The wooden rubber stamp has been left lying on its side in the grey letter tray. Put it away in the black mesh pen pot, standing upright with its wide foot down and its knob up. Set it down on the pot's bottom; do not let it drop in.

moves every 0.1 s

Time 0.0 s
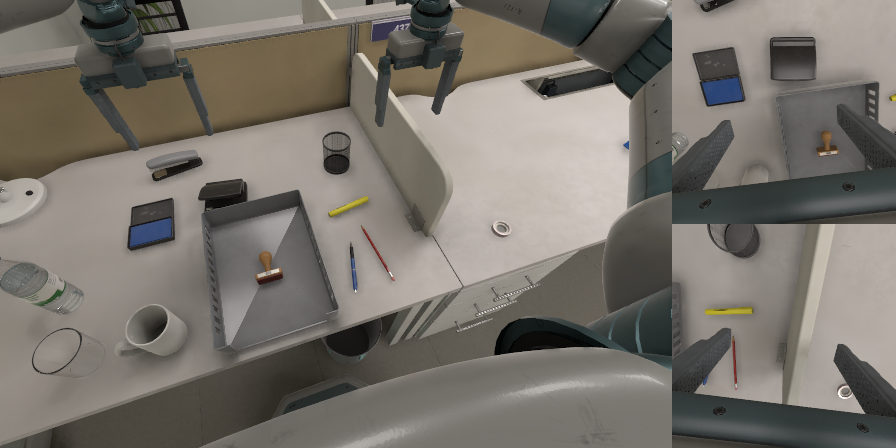C555 R538604398500600500595500532128e607547350 L418597370500600500595500533128e372531298

R500499499 L500499498500500500466
L502501495
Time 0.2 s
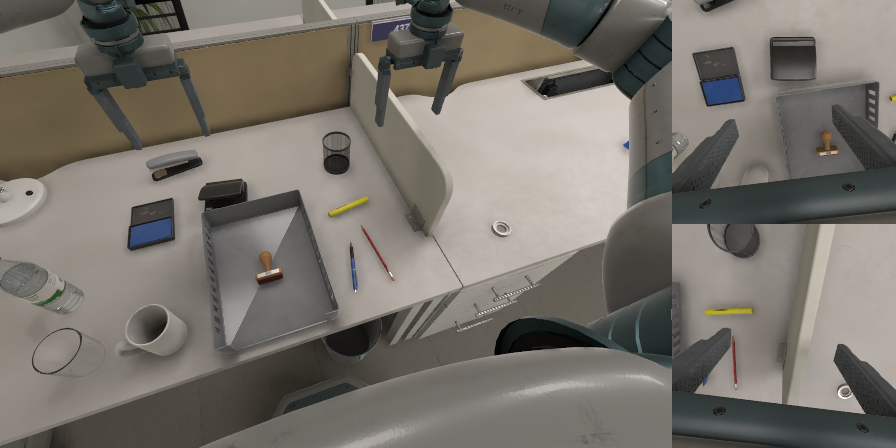C555 R538604398500600500595500532128e607547350 L418597370500600500595500533101e372531298

L507504490
R499498498 L515510481
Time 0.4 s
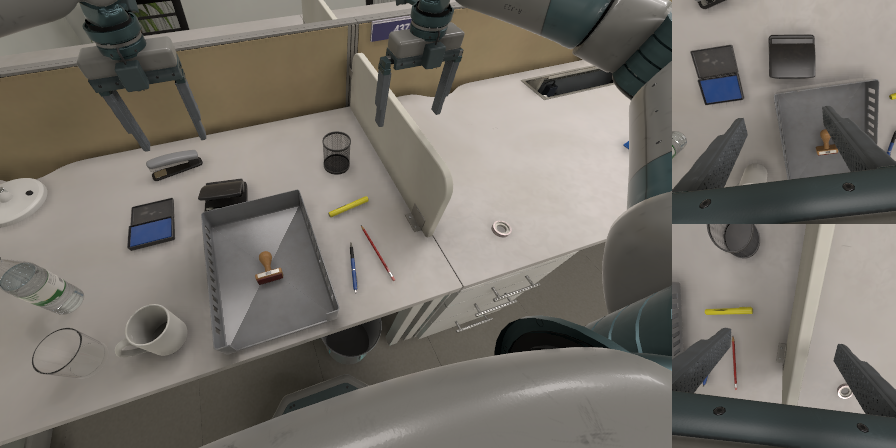C555 R538604398500600500595500532128e607547350 L419598368500600500595500533094e371531298

L524517471
L532524464
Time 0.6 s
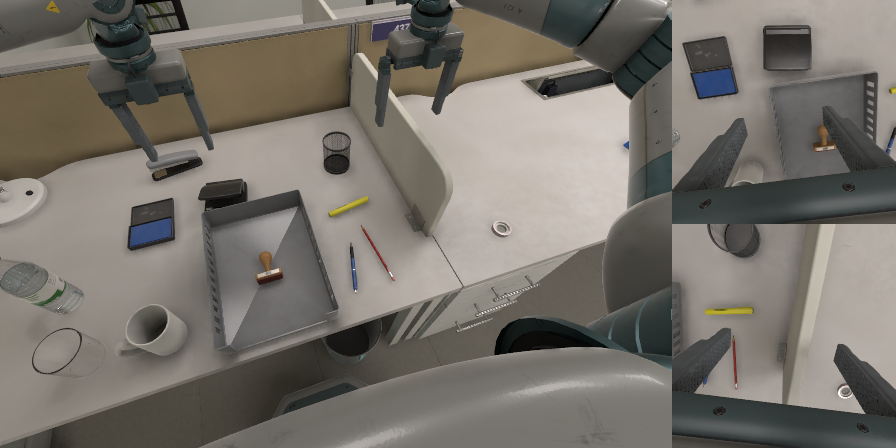C555 R538604398500600500595500532128e607547350 L424602363500600500595500533094e370532297

L536528459
L537532458500500500500
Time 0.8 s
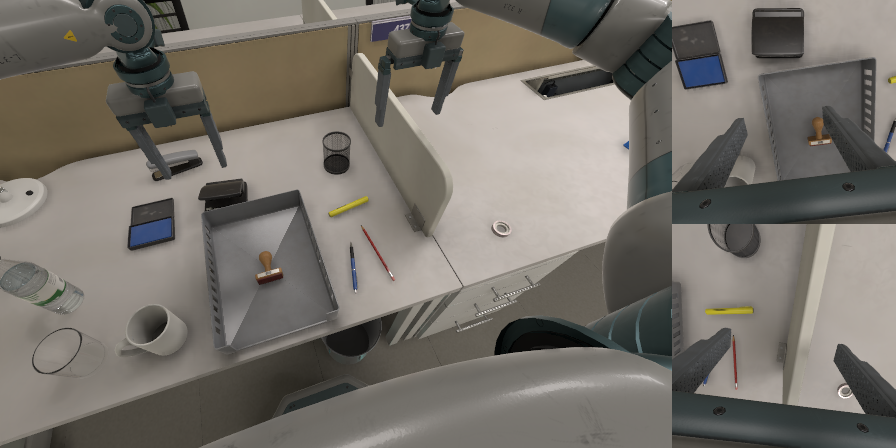C555 R538604398500600500595500532128e607547350 L431607356499600500595501533094e370534297

L536534458
L536537459e504519506
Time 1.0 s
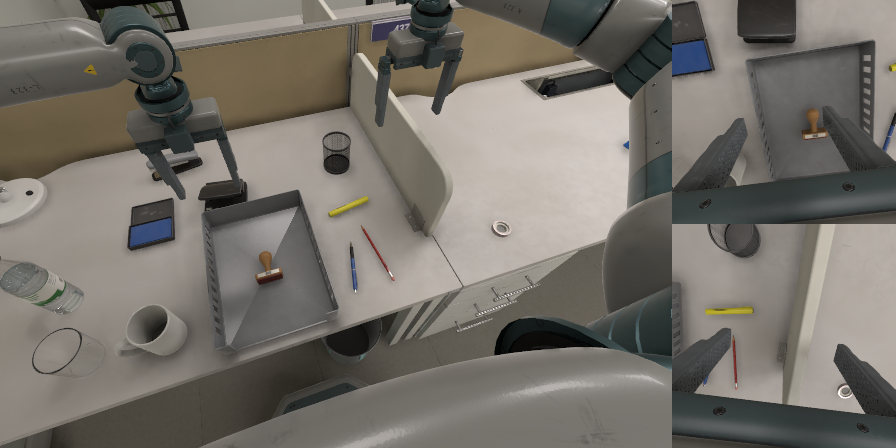C555 R538604398500600500595500532128e607547350 L437613349499600501594501533094e370537298

L535538461500500499500e507520508
L532542463e510523510
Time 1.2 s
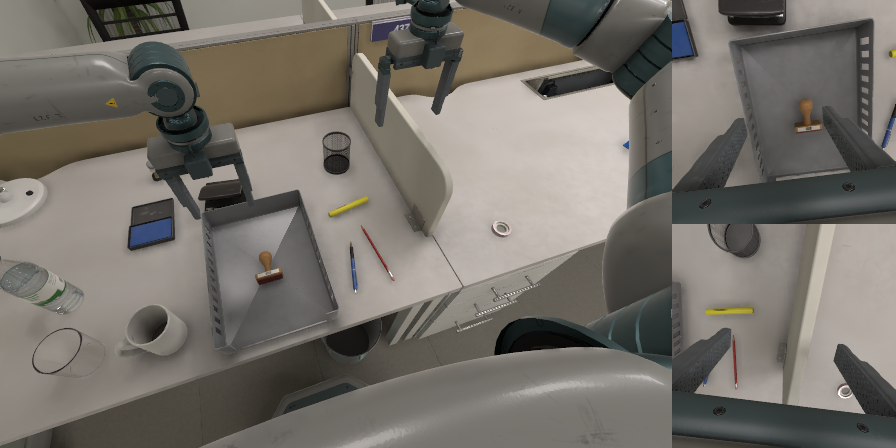C555 R538604398500600500595500532128e607547350 L442619344499600501594501533094e371540299

L530544465
L527548468
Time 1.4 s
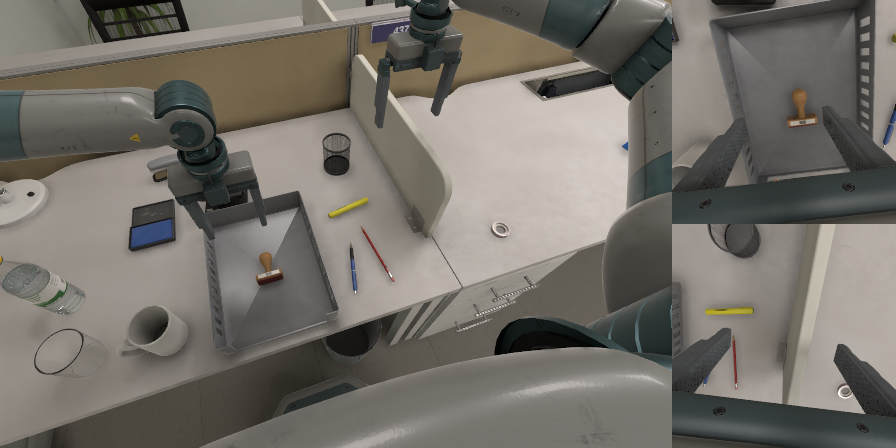C555 R537605398500600500595500532128e607548350 L449630337499600501594500533094e373546301

L525552471
L521553475
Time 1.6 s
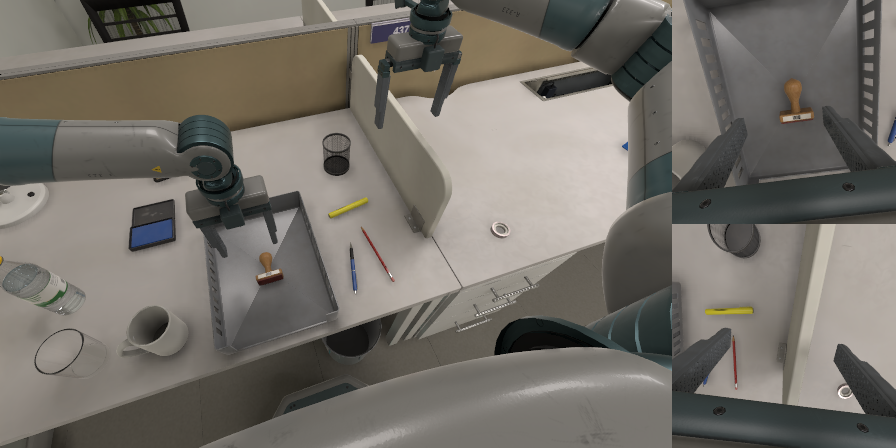C555 R538606398500600500595500532128e607548350 L452637333499600501594500533094e375552303

L518553479501500500500
L512546484
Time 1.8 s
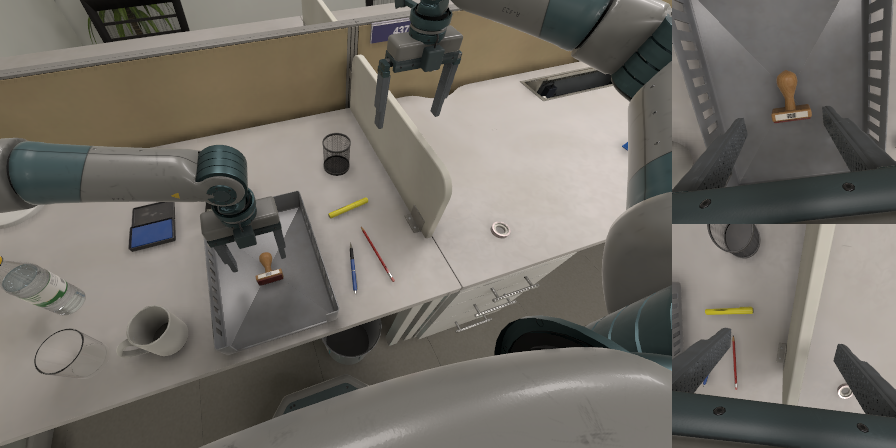C555 R538606398500600500595500532128e607548350 L456649329499600501594501533094e378559304

L508535489
L504520494
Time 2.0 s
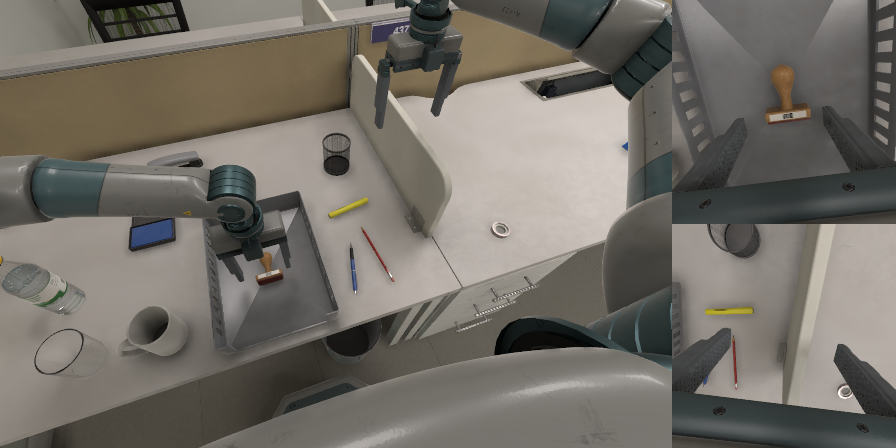C555 R537606398500600500595500532128e607548350 L458655327499600501594500533094e379565304

L501509497
hold
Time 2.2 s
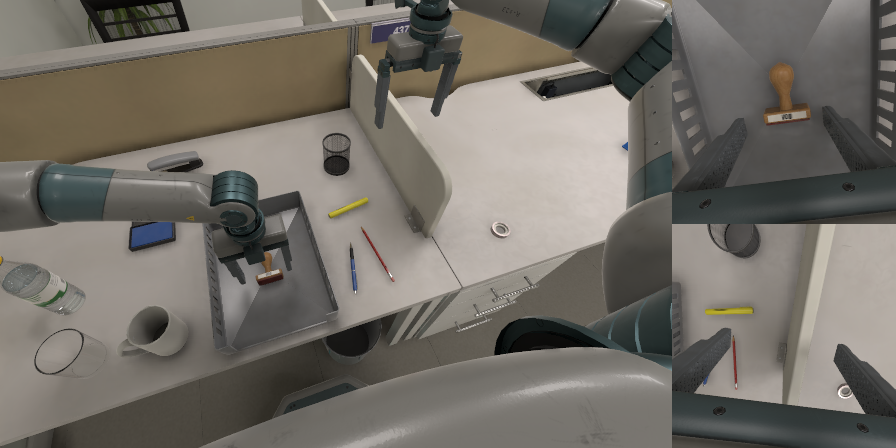C555 R538606398500600500595500532128e607548350 L458657327499600501594500533094e380567304

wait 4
L499498498
hold
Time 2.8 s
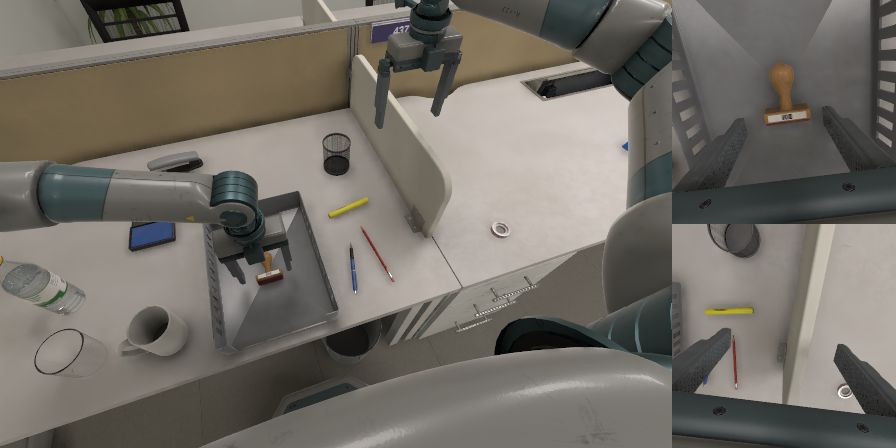C555 R538606398500600500595500532128e607548350 L458657327499600501594500533094e380567304

hold
hold
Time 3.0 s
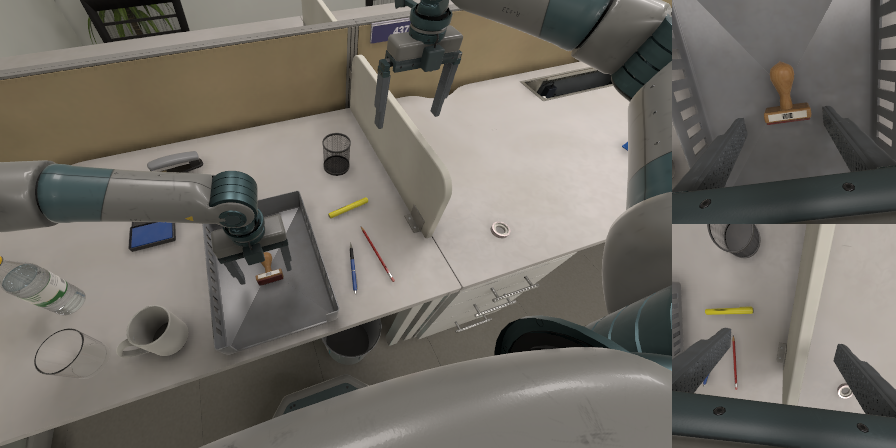C555 R538606398500600500595500532128e607548350 L458656327499600502594500533094e380566304

L500503500
L500508500
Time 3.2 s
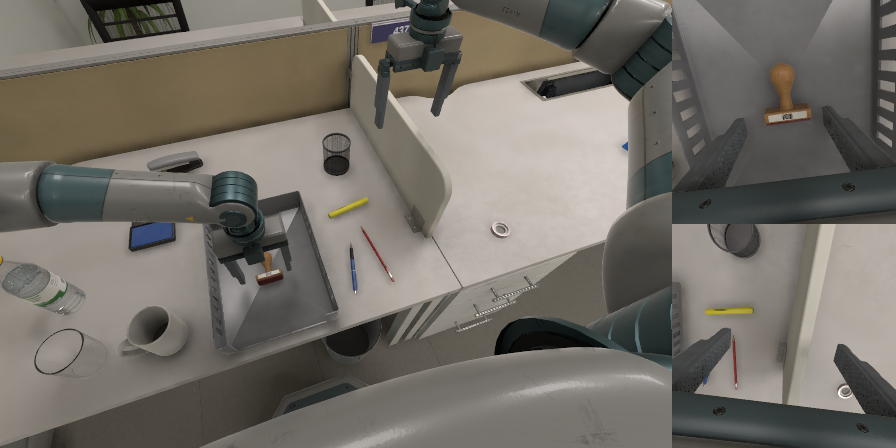C555 R537606398500600500595500532128e607548350 L458657327499600501594500533094e380567304

L501516501
L502520501
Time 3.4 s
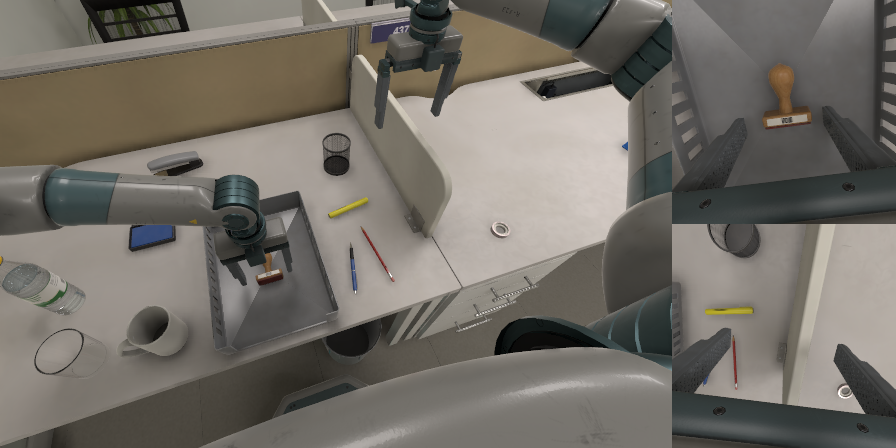C555 R537606398500600500595500532128e607548350 L458660327499600501594500533094e380568304

L502519500
L501514500
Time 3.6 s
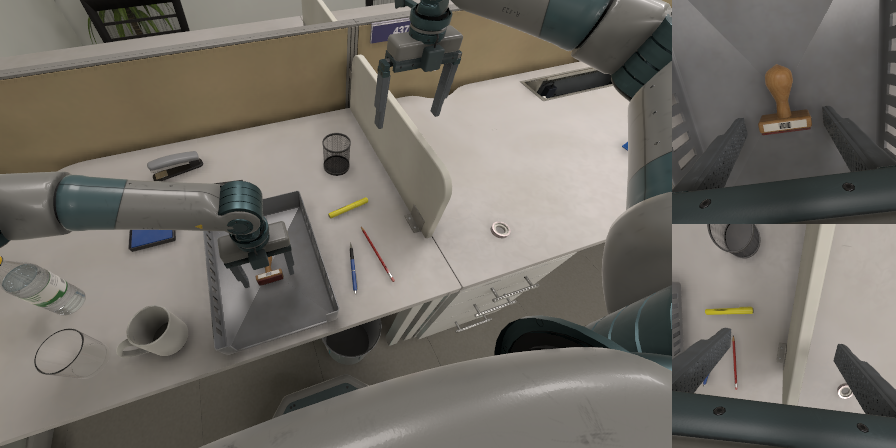C555 R537606398500600500595500532128e607548350 L459664328499600501594500533094e381571304

L500508500
hold
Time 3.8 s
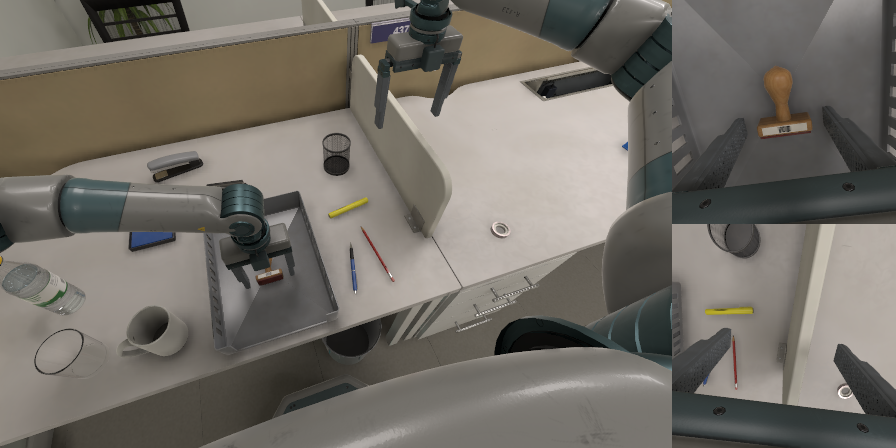C555 R537606398500600500595500532128e607548350 L459665328499600501594500533094e382572304

hold
L499499498500500500460
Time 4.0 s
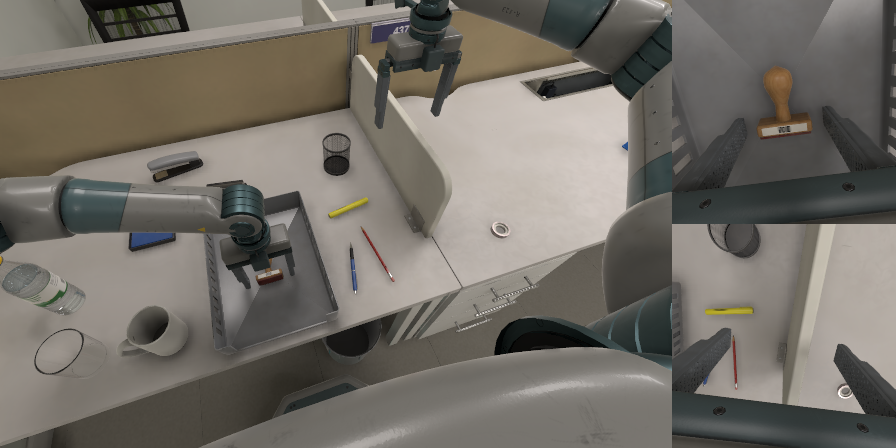C555 R537606398500600500595500532128e607548350 L459665328499600501594500533094e382572304

L499499498500500500460
L499499499500500500460
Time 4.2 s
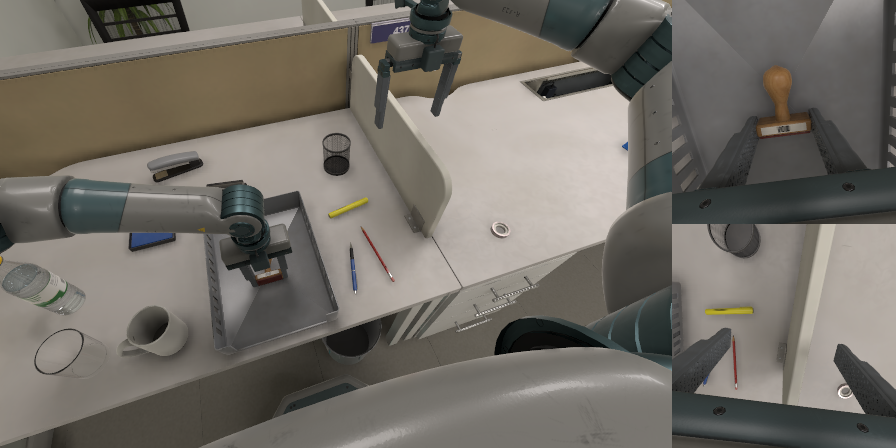C555 R537606398500600500595500532128e607548350 L459665328499600501594500533061e382572304

L500499499500500500460
L500499499500500499490
L500499499500500499490
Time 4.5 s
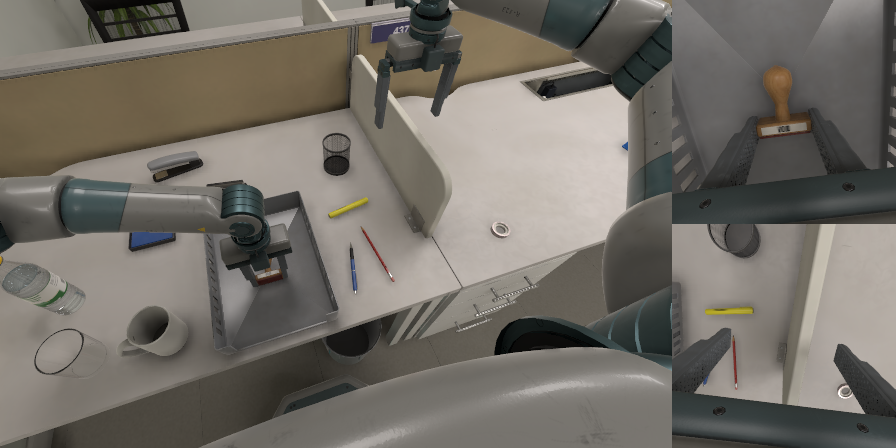C555 R537606398500600500595500532128e607548350 L459665328499600501594500533061e382572304

L499499499500500500490
hold
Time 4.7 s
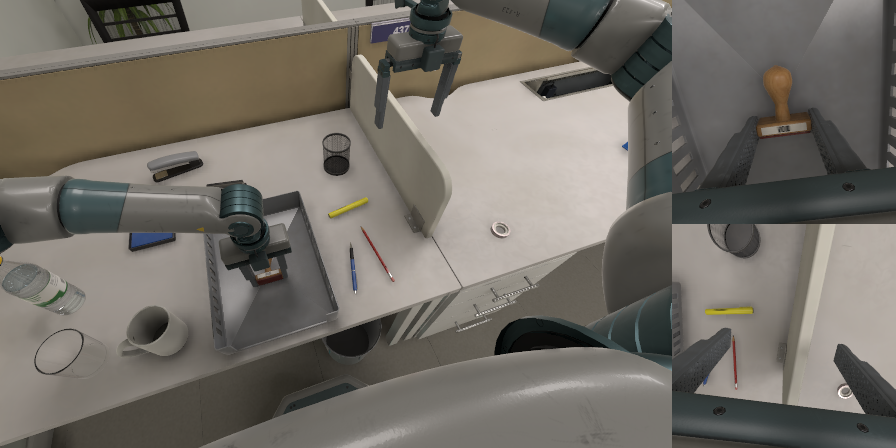C555 R537606398500600500595500532128e607548350 L459665328500600501594500533061e381572304

hold
hold
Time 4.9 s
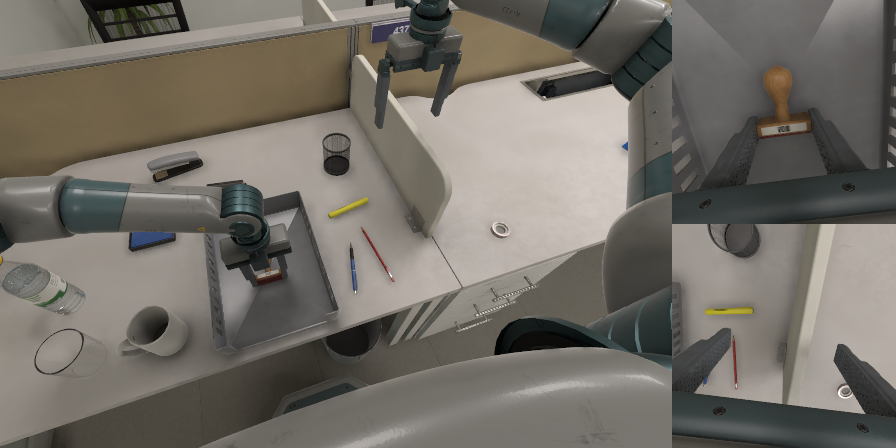C555 R537606398500600500595500532128e607548350 L459665328499600501594500533061e381572304

hold
R494498498499500500460 L500495500501500500500
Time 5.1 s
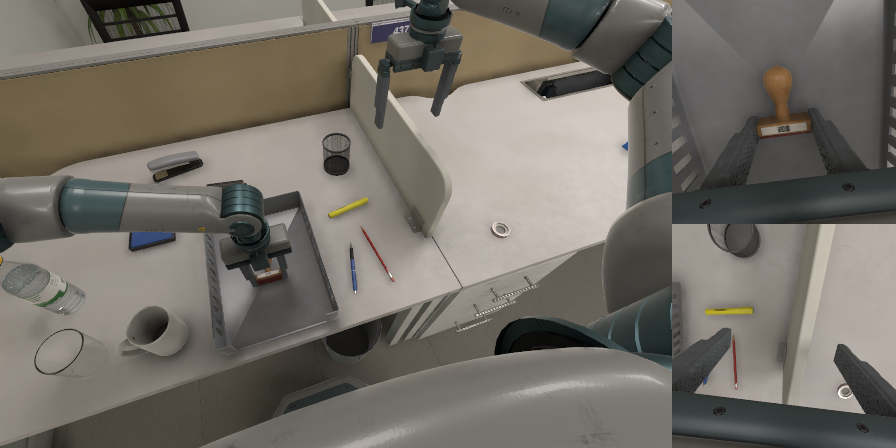C555 R537606398500600500595500532128e607548350 L459665328499600501594500533061e381572304

R487497497498500499460 L501489501502501500500
R476495495496501499460 L502480505505501501500
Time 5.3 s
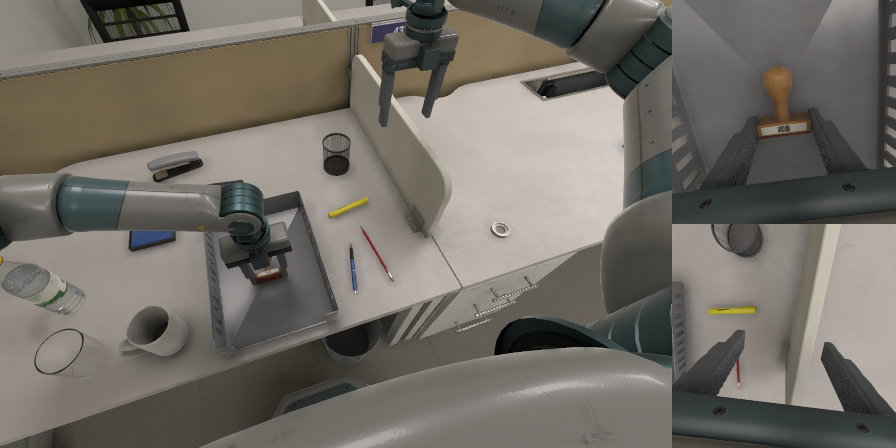C555 R535605398500600498595501532087e605547351 L459663328499600503595500532061e381571304

R466493493495501499469 L504472510509501503500
R458492491493502499500 L507467517514502505500
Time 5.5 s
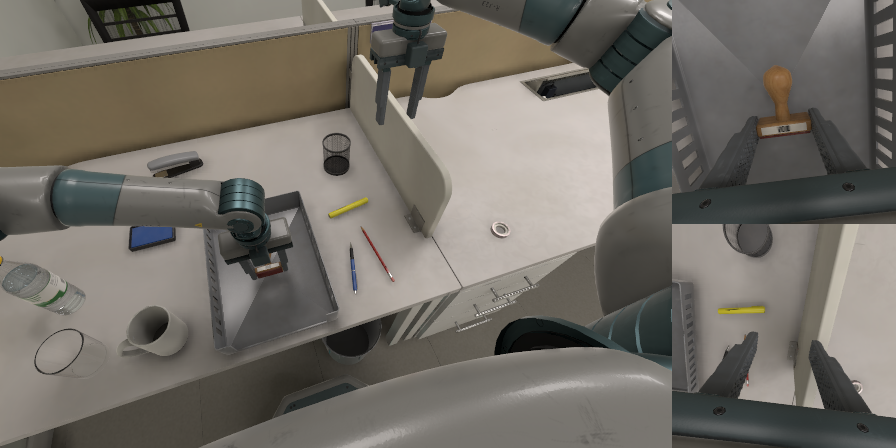C555 R529604396501600494595501531064e601547353 L460658330497600509595500532061e382569305

R454492490493502499500 L511466523517502506500
R453493490492502498500 L514468527519503506500
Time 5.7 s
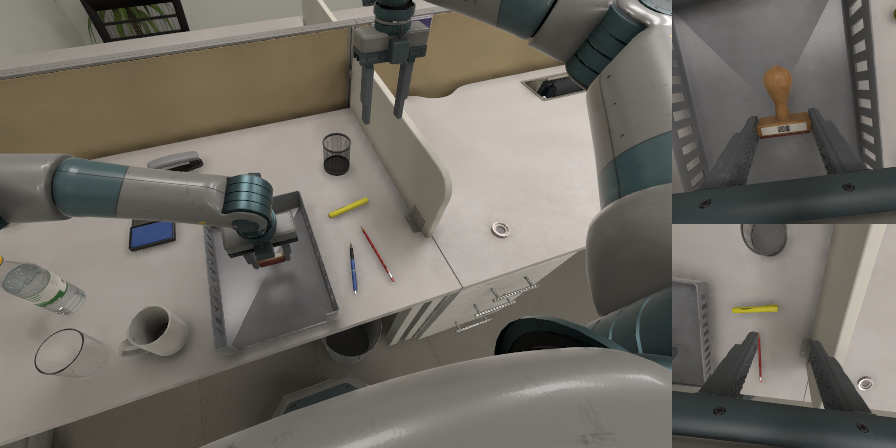C555 R521603395501599489595502530064e593547357 L462652335493598519595500531061e385565307

R453495489492502498500 L515470530520503506500
R452497488492502499500 L517472533521503507500
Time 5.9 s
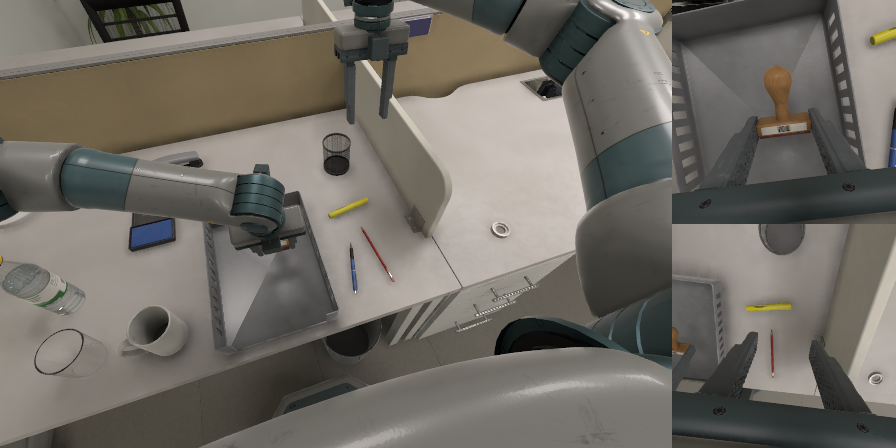C555 R512602393503599484596502528064e585546359 L464647340490595531596501529061e389562310

R452499486492501499500e453489511 L517475534522502507500
R452501485492501499500e451488510 L519476535522502507500
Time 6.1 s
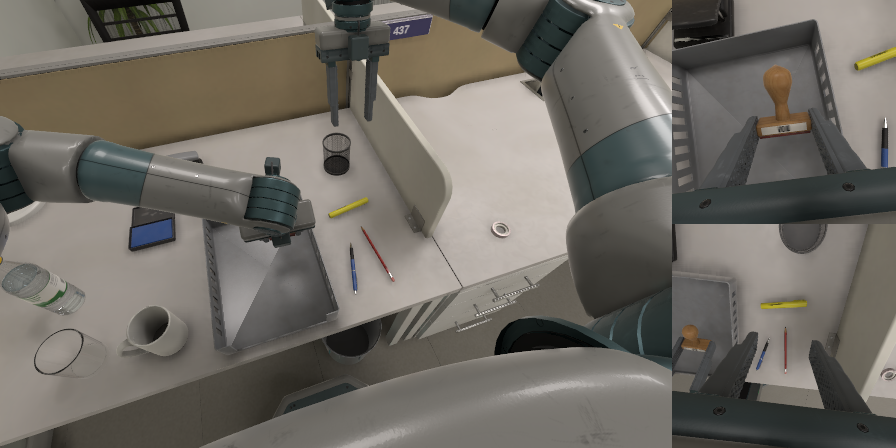C555 R504602391503598479596503528064e577545361 L468642347486589543596501528061e394560313

R453503485492502499500 L519477535521503506500
R454507484492502499500 L520478536521503506500
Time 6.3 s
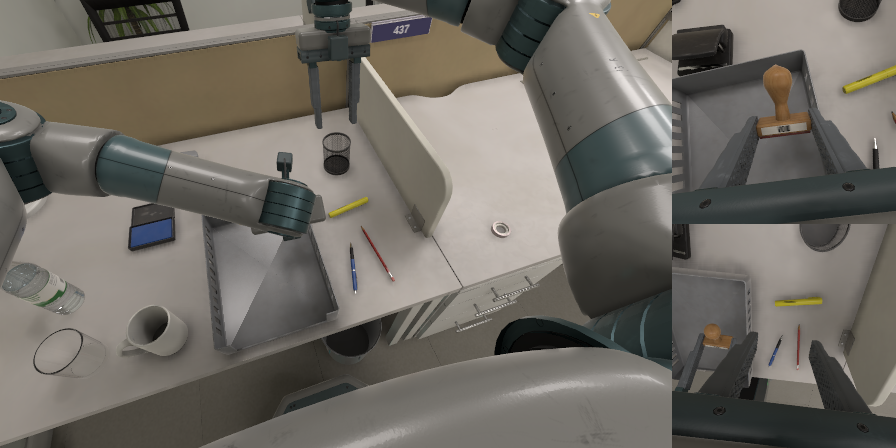C555 R495603388504596474596503526064e569543363 L471638353484582554596502526061e400558316

R456511483492502499500 L520480536521503507500
R460515482493502499500 L520481535521503507500
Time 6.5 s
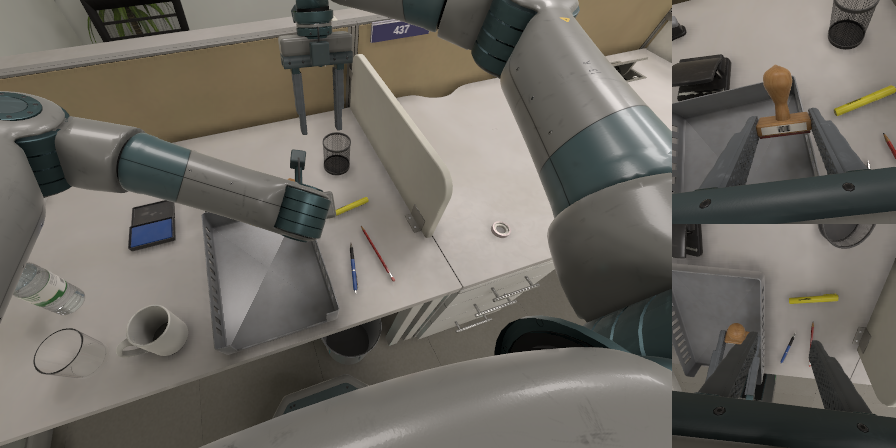C555 R488605385504595469597504525064e561545364 L475635360481574565597503525061e406558319

R465516482494502499500 L519482532519503506500
R474515485495501499500 L515486525515502504500
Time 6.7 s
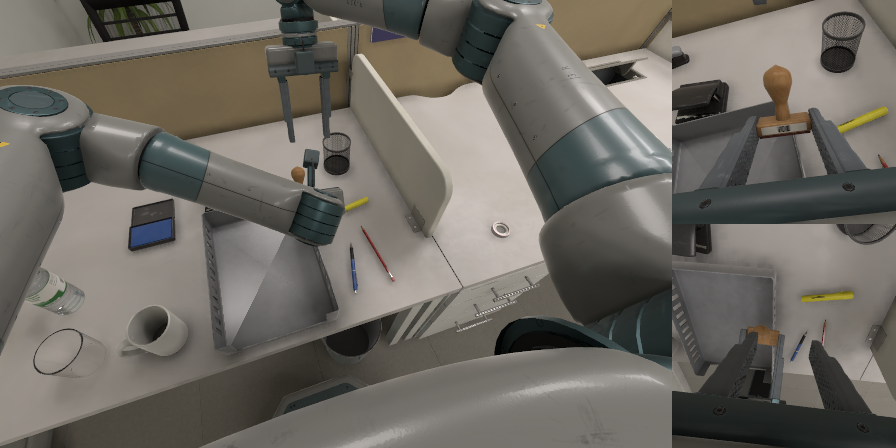C555 R482608382505594465597504524064e554547364 L478632366480565573597504524061e412557321

R482511489496501499500 L510490516510501503500
R490506493 L505494508506501502500
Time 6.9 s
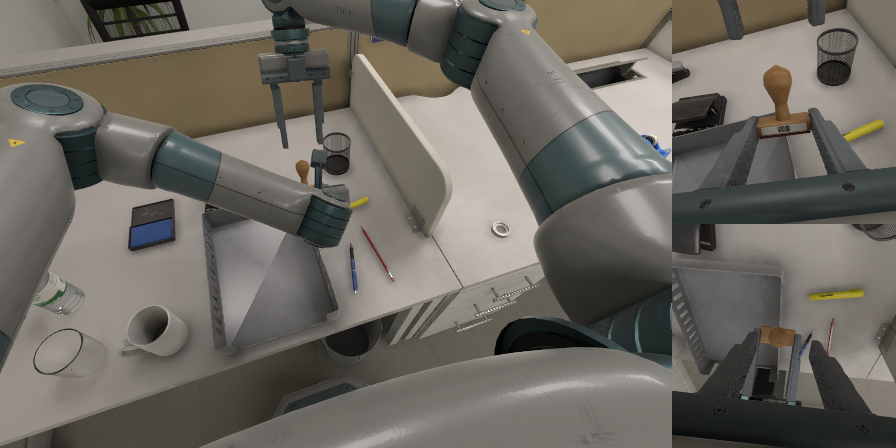C555 R479610381505593463597504523064e550549364 L480631369479561576597504523061e416557322

hold
hold
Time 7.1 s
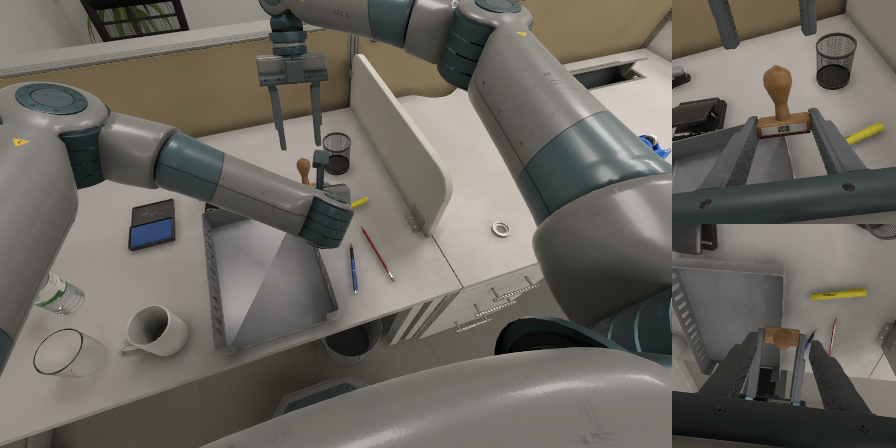C555 R479611380505593462597504523064e549549364 L480630369479560577597505523061e417557322

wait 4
R500498498
hold
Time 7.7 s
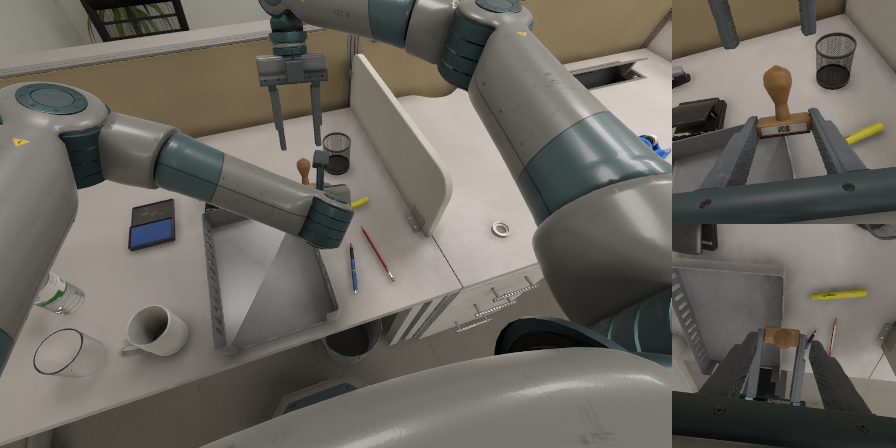C555 R479611380505593463597504523064e549550364 L480630369479560577597505523061e417557322

hold
hold
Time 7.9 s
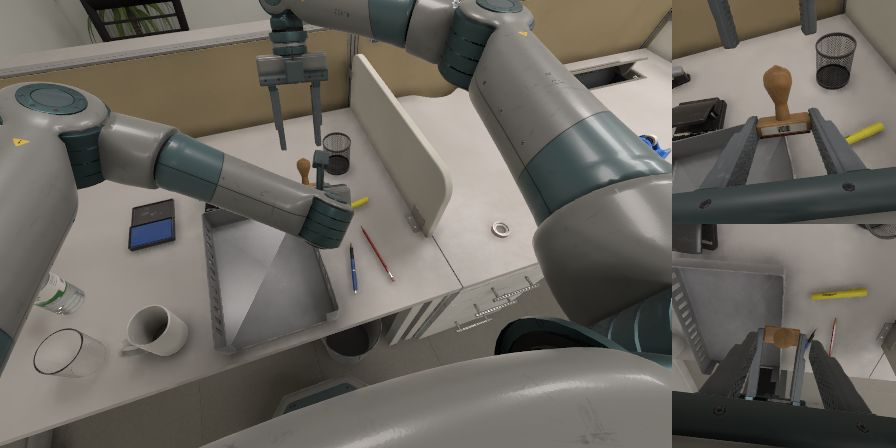C555 R479610380505593463597504523064e549549364 L480630369479560577597505523061e417557322

R500503496
R500508493
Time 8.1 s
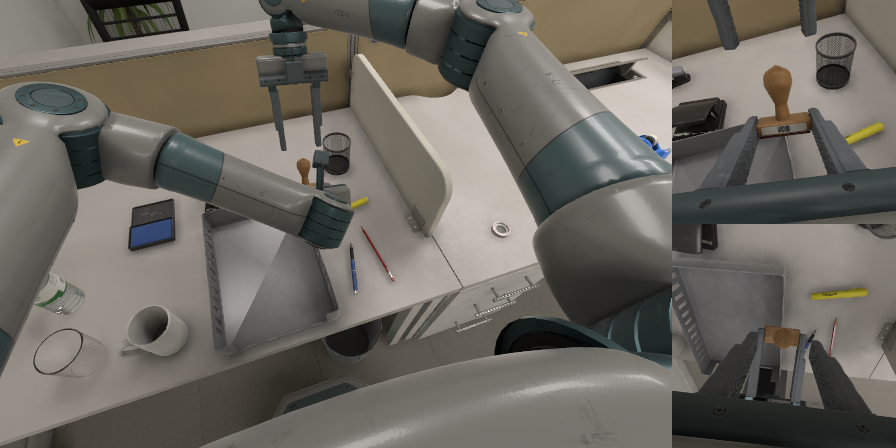C555 R479611380505593463597504523064e550550364 L480630369479560577597505523061e417557322

R501516489500500501500
R501522487 L500499499
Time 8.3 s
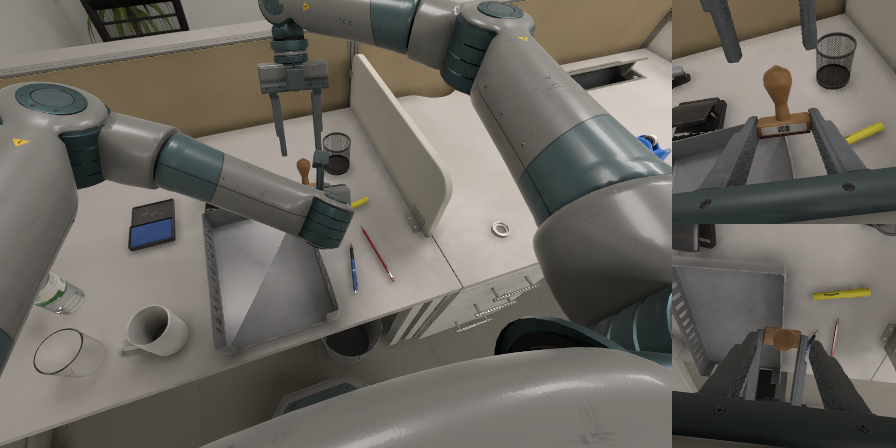C555 R479614378505593463597504523064e551551364 L480630369479560577597505523061e417557322

R501521488
R500516490
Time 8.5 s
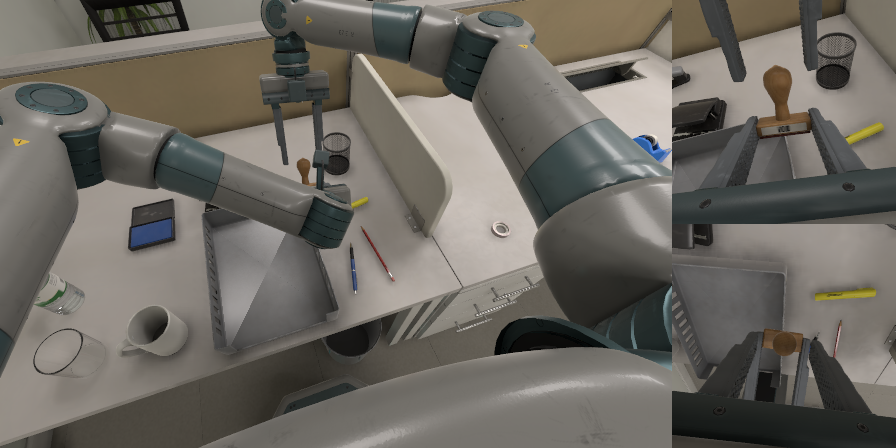C555 R479618376504593462597505523064e552554364 L480630369479560577597505523061e417557322

R500508494
R500503497
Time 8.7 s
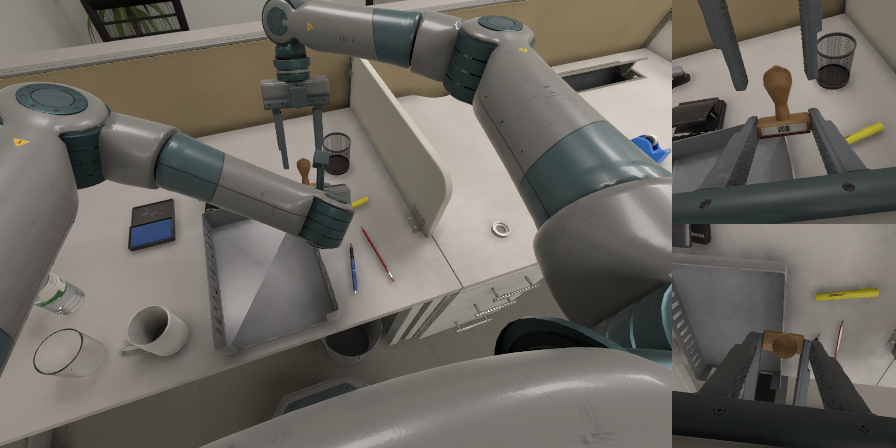C555 R479620375504593462597505523064e553555363 L480630369479560577597505523061e417557322

hold
R500499499500500500460
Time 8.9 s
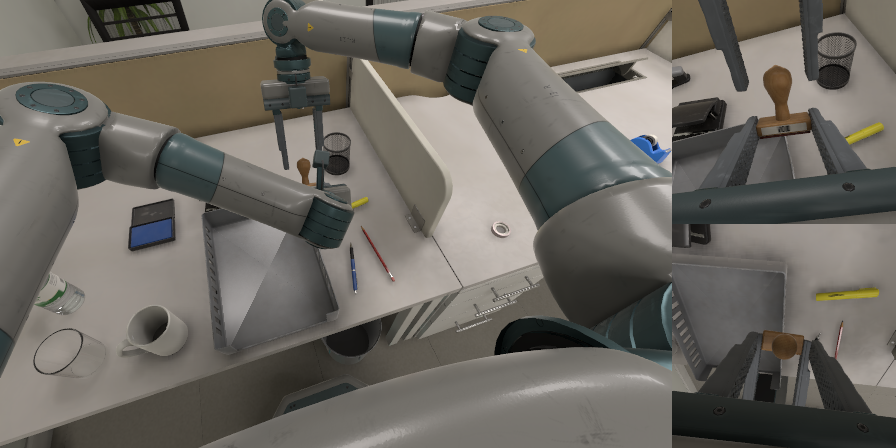C555 R479620375504593462597505523064e553555364 L480630369479560577597505523061e417557322

R500499499500500500460
R499499498500500500460
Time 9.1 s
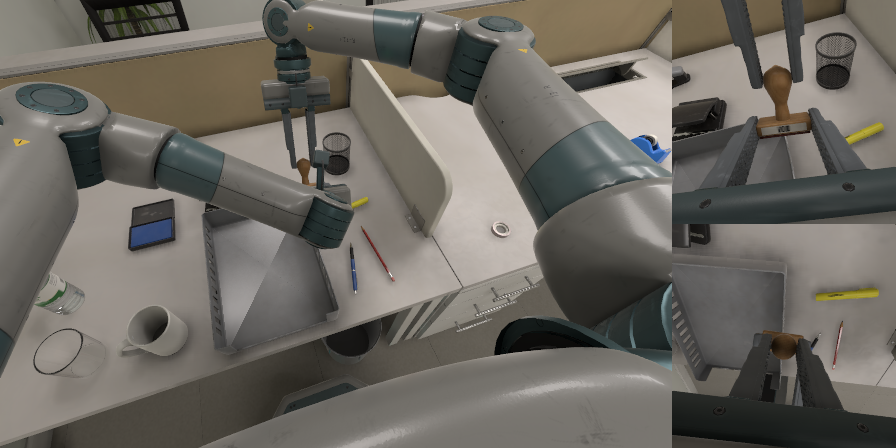C555 R479620375504593462597505523030e553555363 L480630369479560577597504523061e417557322

R499499498500500500469
hold
hold
